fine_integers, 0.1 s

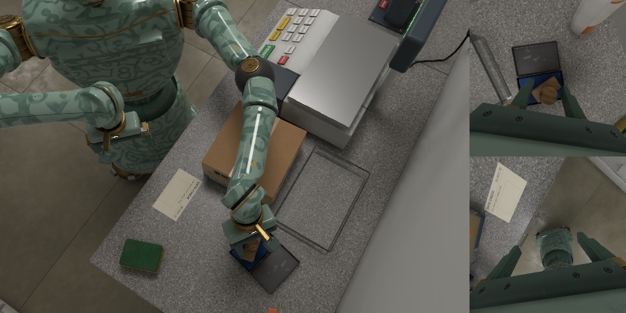R 455 -11 989, 0 0 -100, 0 -100 0, 110. L 760 239 934, 34 6 -94, 17 -99 0, 53. Camera 913 153 1900, -37 9 -92, 24 97 0
45498,-1087,98929,31403,5,-16,11000,75958,23941,93445,-30563,-2635,-5384,5296

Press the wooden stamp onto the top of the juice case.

45503,-1107,98923,31407,-1,-20,11000,76031,23945,93460,-30565,-2634,-5373,2596
